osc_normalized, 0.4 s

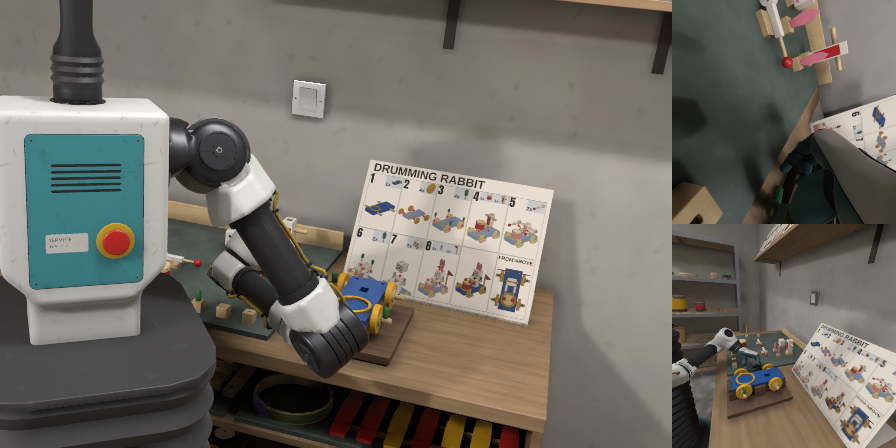R 283 -459 15, -27 -46 -85, 87 -50 -1, 21, tips 15 22 124, 15 72 126, 7 43 74, -10 40 66, -22 39 60. Base. Camera -1039 92 690, 86 -40 -32, -39 -92 9

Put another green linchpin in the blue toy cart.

[0.035, -0.027, -0.001, 0.000, 0.000, 0.000, 0.57, 0.000, 0.000, 0.000, 0.000, 0.000, 0.000, 0.000, 0.000, 0.000, 0.000, 0.000, 0.000, 0.000, 0.000, 0.000, 0.000, 0.000, 0.000]
